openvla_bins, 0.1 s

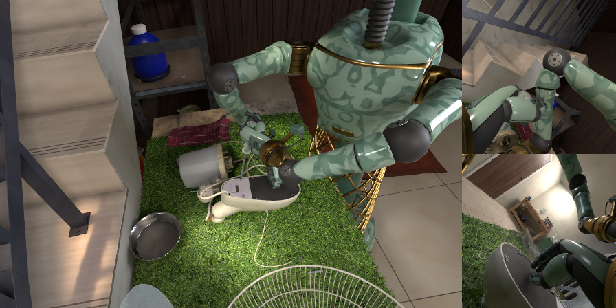R 126 85 805, 15 96 25, 36 18 -92, 6, tips 13 31 104, 18 50 105, 4 50 105. L 61 -95 723, 15 -65 74, 99 11 -11, 0, tips 30 -57 88, 15 -31 53, 4 -31 51. Camera 740, -10 -70 -71

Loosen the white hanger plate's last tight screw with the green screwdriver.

128 128 128 128 128 128 94 128 127 127 128 128 128 128 128 128 131 129 127 127 138 138 0 128 128 128 128 128 128 128 128 128
